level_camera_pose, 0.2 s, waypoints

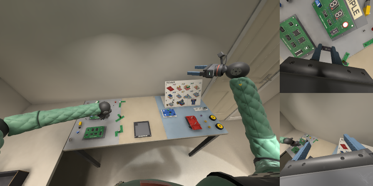R 362 308 573, -66 34 67, 72 1 70, 110. L -323 742 490, -28 94 22, 60 0 80, 31. Base. Camera 840, 0 67 74, 100 0 0
R590577393434534567572501570110 L419685373472594522560500580031 B500500500

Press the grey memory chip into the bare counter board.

L418686366472595514546500589000
